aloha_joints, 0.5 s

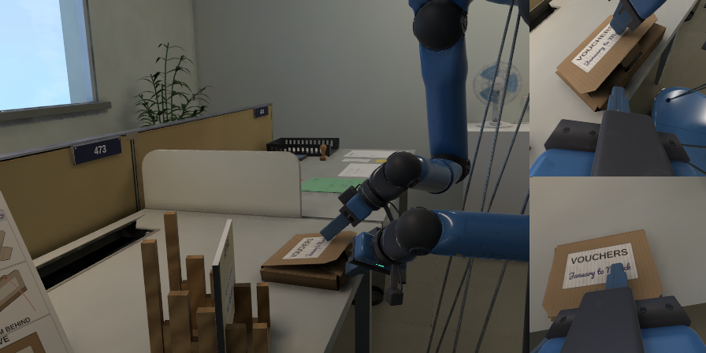R joints -50 -23 128 -45 -90 70, 361 -131 818, 65 -33 -68, -45 -89 0, 0. L joints -11 -26 120 49 -65 -93, 339 9 787, 32 -76 -57, -92 -10 -38, 0. Torso joints 608. Base. Camera 563 948 1176, -6 -98 -20, -100 7 -4
[-0.199, -0.458, 2.095, 0.848, -1.136, -1.632, 0.00, -0.864, -0.405, 2.237, -0.789, -1.576, 1.219, 0.00, 0.608, 0.000, 0.000, 0.000]

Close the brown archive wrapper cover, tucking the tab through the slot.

[-0.200, -0.453, 2.095, 0.843, -1.139, -1.625, 0.00, -0.863, -0.408, 2.232, -0.787, -1.570, 1.225, 0.00, 0.608, 0.000, 0.000, 0.000]
